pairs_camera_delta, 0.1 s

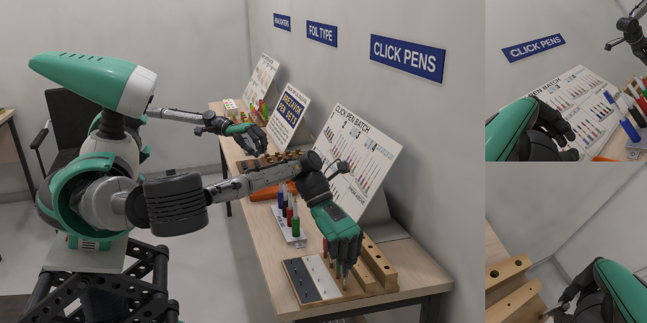R 219 214 871, 10 93 35, 53 25 -81, 0, tips 14 34 124, 16 55 126, 6 44 69, -10 40 62, -21 40 56. L 49 -32 1343, 57 81 -13, -57 51 65, 8, tips 15 -35 125, 21 -58 125, 4 -59 126, -12 -59 122, -28 -61 110. Base. Camera 1446, -8 -91 -40

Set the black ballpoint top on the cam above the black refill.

R: position x=-4 y=-36 z=-16 rotation rx=-0.7 ry=-8.2 rz=-3.6 grip=-1 thumb thumb_x=+1 thumb_y=+10 thumb_z=-3 index index_x=+1 index_y=-10 index_z=-3 middle middle_x=+0 middle_y=+0 middle_z=-3 ring ring_x=+0 ring_y=+0 ring_z=-3 little little_x=+0 little_y=+0 little_z=-1 | L: position x=+0 y=+0 z=+0 thumb thumb_x=+0 thumb_y=+0 thumb_z=+0 index index_x=+0 index_y=+1 index_z=+1 middle middle_x=+0 middle_y=+0 middle_z=+0 ring ring_x=+0 ring_y=+0 ring_z=+0 little little_x=+0 little_y=+0 little_z=+0 | base forward=+0 left=+0 turn_left=+0.0
